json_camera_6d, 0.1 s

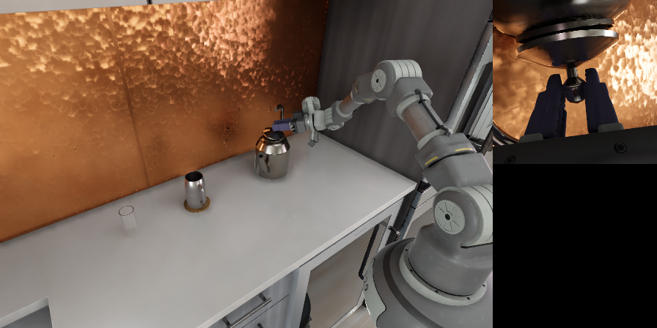R 120 -154 1179, -90 7 42, -32 53 -78, 23. Camera 751, 0 -83 -56
{"arm": {"position": [0.120, -0.154, 1.179], "rotation": [0.276, 0.846, 0.456, -0.324, 0.528, -0.785], "gripper": 0.023}}

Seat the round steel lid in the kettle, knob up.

{"arm": {"position": [0.123, -0.151, 1.180], "rotation": [0.318, 0.842, 0.436, -0.316, 0.527, -0.789], "gripper": 0.000}}
